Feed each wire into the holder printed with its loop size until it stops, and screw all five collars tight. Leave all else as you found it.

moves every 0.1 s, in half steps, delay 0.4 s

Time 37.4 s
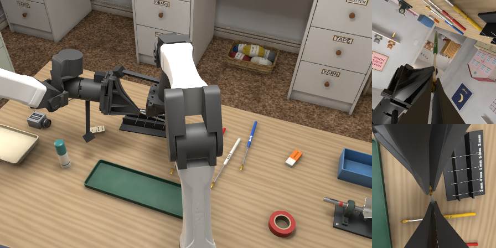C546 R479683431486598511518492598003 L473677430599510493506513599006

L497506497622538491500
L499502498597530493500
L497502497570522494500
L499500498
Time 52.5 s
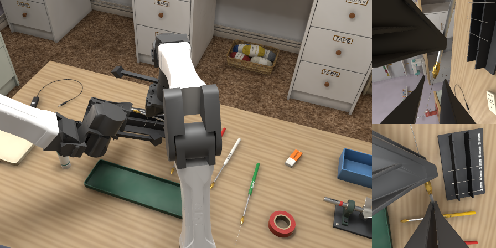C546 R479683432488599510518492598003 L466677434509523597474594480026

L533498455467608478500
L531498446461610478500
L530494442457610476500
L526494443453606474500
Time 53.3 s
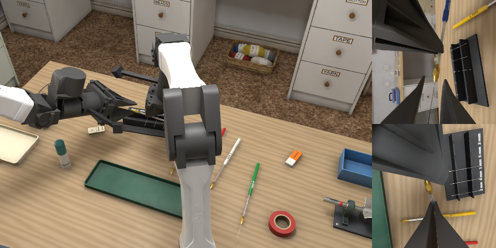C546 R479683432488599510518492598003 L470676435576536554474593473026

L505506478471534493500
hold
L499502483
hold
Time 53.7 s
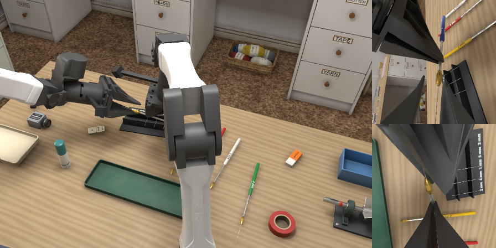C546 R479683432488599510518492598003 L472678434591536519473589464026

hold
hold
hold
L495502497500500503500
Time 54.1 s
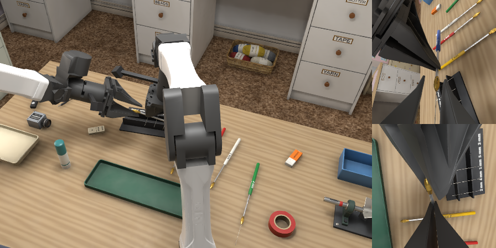C546 R479683432488599510518492598003 L473678432593535510471587461026

L491500495502498506474
hold
hold
hold
L496502501508502501500
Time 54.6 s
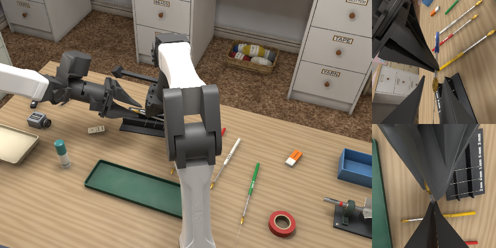C546 R479683432488599510518492598003 L472677432593535509471587461026

L500498503543512496500
L501494504584526489500
L501492502622538486500
L501492502648546483500
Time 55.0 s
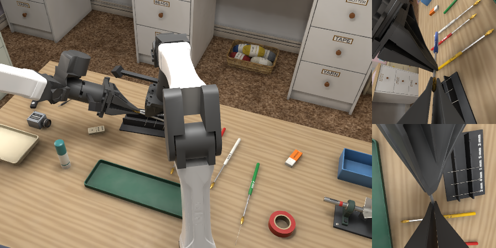C546 R478683432487599510518492598003 L472677431593536510470587461006

L500494500664550480500
L500496500671552479500
L500496500677554480500
L500498500677554480500
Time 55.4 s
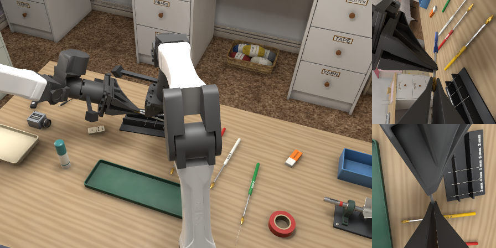C546 R478683432487599510518492598003 L472677432595529511471596500006

L500502500678554481500
L500504500677554480500
L500508500675552481500
L498512501671552482500
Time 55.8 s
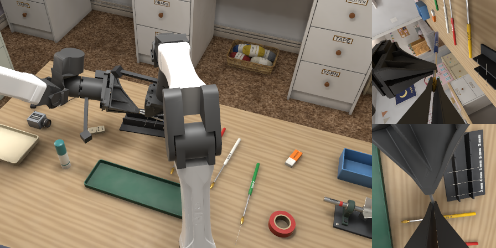C546 R478683432487599510519492598003 L472677431599515504487570570006

L497514500667550483500
L497514500659548484500
L497512500646544487500
L496510501629538488500
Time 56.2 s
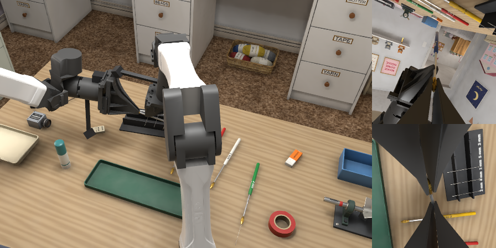C546 R479683432488599510519492598003 L472677431599508488512500599006

L497508500603530491500
L497504500579522492500
L497504500552514497500
hold
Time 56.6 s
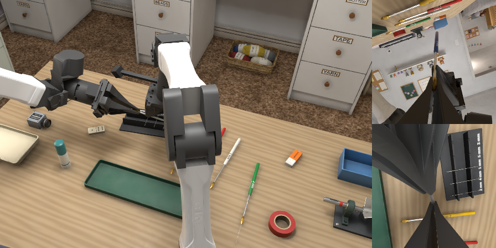C546 R479683432488599511519492598003 L472677431596513475528436572006

hold
L498502501508502501500
hold
L498502501501500502516
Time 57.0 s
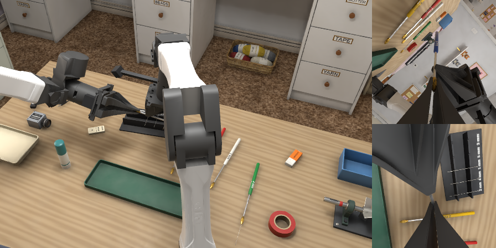C546 R479683432488599511519492598003 L472677431594519471530416545006

hold
hold
hold
L501498502484494503500
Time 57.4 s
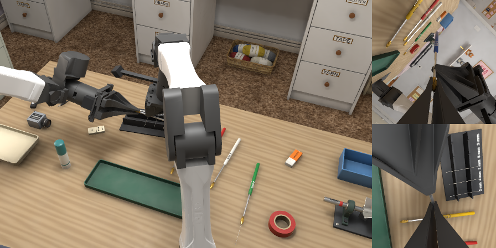C546 R479683432488599511519492598003 L472677431594519471531415542020

L501492504457486504500
L502490506427476508500
L502488506400468510500
L501490504381462512500
L500494503366458513500
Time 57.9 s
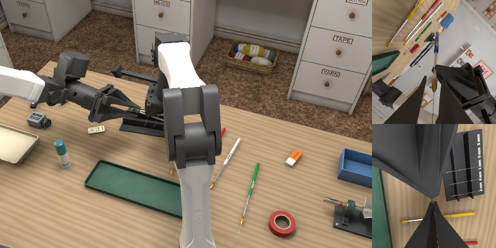C546 R479683432488599510519492598003 L472678431594519471531417546022

L500496500355454515500
L500496500348452516500
L500496500342450515500
L501498502341450516500
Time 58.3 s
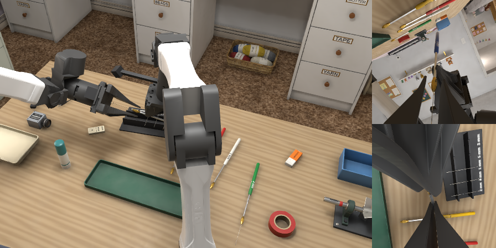C546 R479683432488599510519492598003 L471678431597513478526449582022

L501498502338448516500
L503498503338448516500
L502498506338446516500
L501504507335446519500
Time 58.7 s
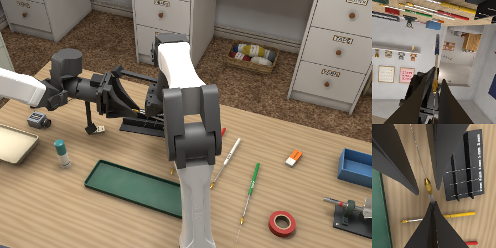C546 R479683432488599510519492598003 L471678431599510491508515599022

L499508506336448520500
L499510506339450520500
L499510506349452520500
L501510507363456519500
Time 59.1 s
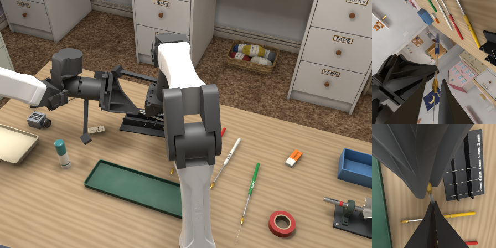C546 R479683432488599510519492598003 L471677431599515504486575565022

L499508508387464517500
L499508508415472513500
L498508507441480510478
hold
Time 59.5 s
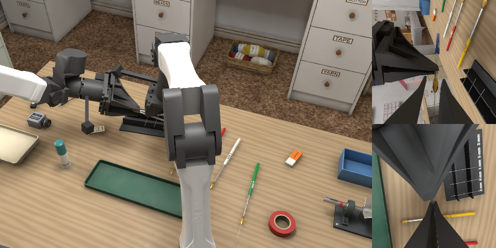C546 R479683432488599510519492598003 L472677431596527510472596501022

L498504504
hold
L500500503514502499500
L500496503556516493500
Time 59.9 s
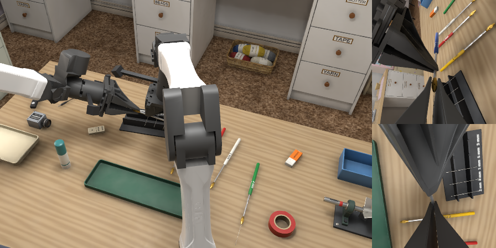C546 R479683432488599511519492598003 L472677432593535509470589466006

L500494503601528488500
L501494502637540484500
L501494502658546482500
L501494502670550480500
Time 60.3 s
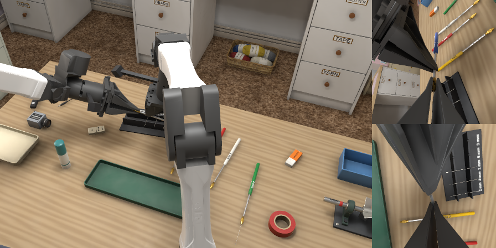C546 R479683432488599511519492598003 L472677432593535509470589467006

L498494501674550480500
L498496501677552480500
L497498500677552480500
L496502501677552480500
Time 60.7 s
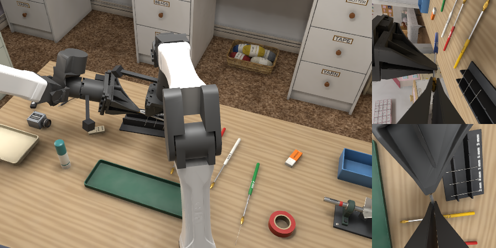C546 R479683432488599511519492598003 L472677431597523509476593528006

L497504500675552481500
L496508498674552482500
L497510500671552482500
L497514500664550483500
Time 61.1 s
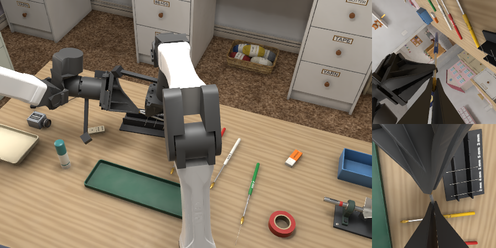C546 R479683432488599510519492598003 L471677431599511498496547588006

L497516500652548484500
L497514500638542486500
L497510500615536489500
L500506500592528492500
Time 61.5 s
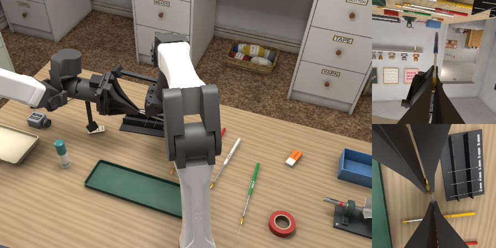C546 R479683432488599511519492598003 L471677431598509483519471594005

L500504500563518495500
L497504500542512497500
L497504500
hold
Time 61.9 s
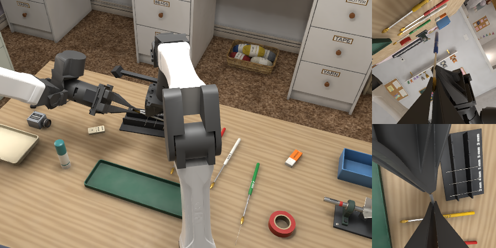C546 R479683432488599511519492598003 L472677431595516472530424558005

hold
L499504498503500503522
L497504500501500502500
L497502500
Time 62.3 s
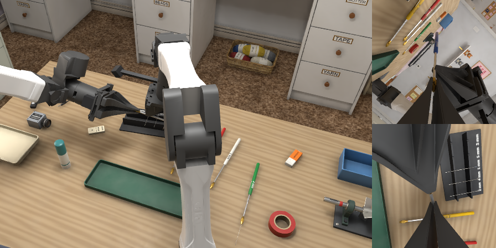C546 R479683432488599511519491598003 L472678431594519471531415543005

hold
R500500497500496503500 L492500496500502503500
R507502499501494502500 L480504491498504504500
R520508499503492503500 L454506488489504509500
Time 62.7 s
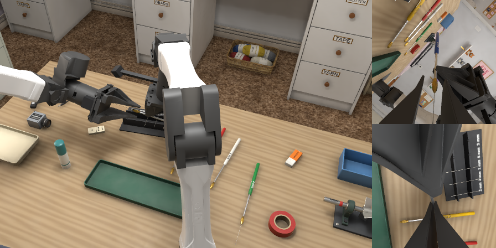C546 R479683432488599510519492598003 L471678431594520471531415542027

R540516498504492502500 L423510488477500516500
R562522494506482501500 L413516504453488528500
R580524484509464495500 L423522529423472542500
R593526481512440490500 L447528546395458555500
R603524481515418483500 L470534552372444565500
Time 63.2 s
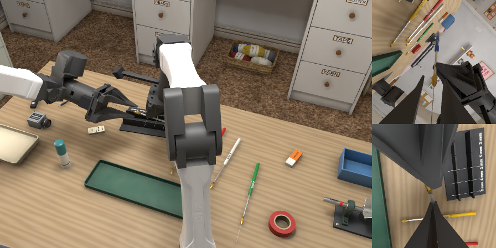C546 R481685431487599509518493598003 L467678432593521471533416544027

R614524482516400479500 L484550547359434574500
R626528480515388475500 L489556534350426578500
R636530477513380471500 L492556522347420578500
R645530472512374470500 L491552515347412578500
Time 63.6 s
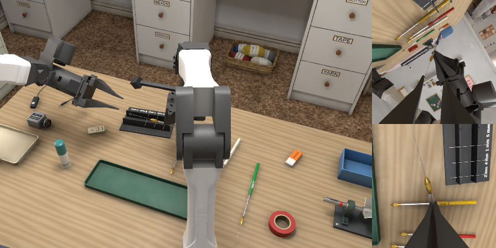C546 R494689429488599509503491600003 L459677440593528476536440572027

R654530470510370468500 L494546505349406577500
R658532469508370468500 L496540498353400576500
R659538479508380468500 L499536493357396575500
R656544492508398468500 L504536492363392573500
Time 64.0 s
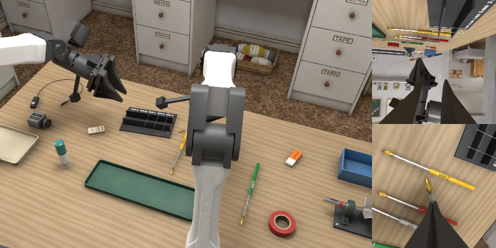C546 R513693426494599511457487589003 L461681449589542483517504598027

R631558499507422474500 L513540497375392568488
R589576495503448482500 L522546505389396560500
R548582492500468490500 L529558504411412549500
R521572494499482496500 L534572498
